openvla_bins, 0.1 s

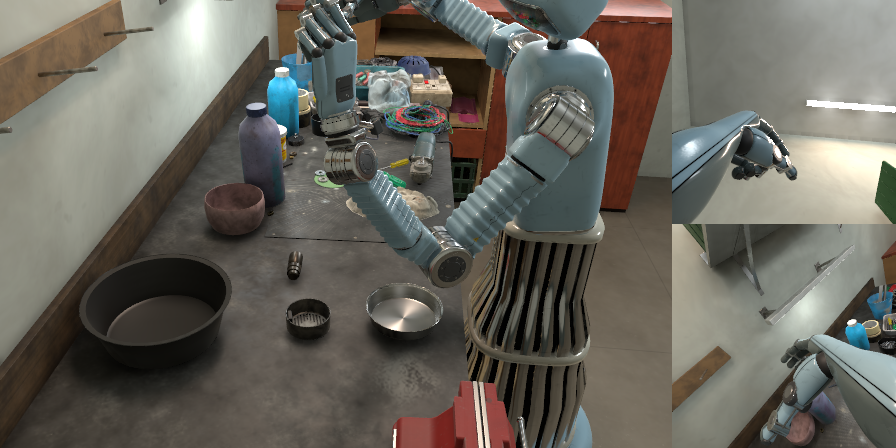R -26 -443 1357, -66 64 -40, -65 -20 74, 108, tips 16 23 126, 25 155 127, 7 155 127, -11 156 122, -28 156 103. L -42 -333 1021, -60 -67 44, -20 66 73, 3, tips 18 -69 128, 17 -108 127, 7 -69 82, -10 -63 72, -21 -61 63. Camera 817, 1 -85 -52

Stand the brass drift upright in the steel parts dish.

128 128 128 128 128 128 255 128 128 128 128 128 128 128 128 128 128 128 128 128 128 128 134 130 137 118 128 138 4 128 128 128 128 128 128 128 128 128 128 128 128 128 128 128
